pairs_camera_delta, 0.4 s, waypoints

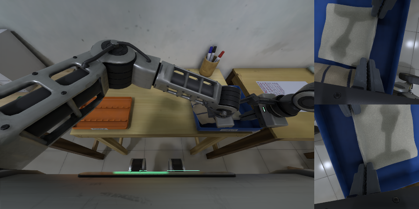R 375 57 453, -9 36 93, 1 -93 37, 3. L 270 56 455, 42 33 84, 0 93 -37, 3. Base. Head 0 56. Camera 446, 0 -56 -83

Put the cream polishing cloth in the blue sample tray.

R: position x=+0 y=+12 z=+5 rotation rx=-4.2 ry=+0.0 rz=+0.0 grip=-3 | L: position x=+0 y=+12 z=+5 rotation rx=-4.2 ry=+0.0 rz=+0.1 grip=-3 | head pan=-0.1 tilt=-0.1
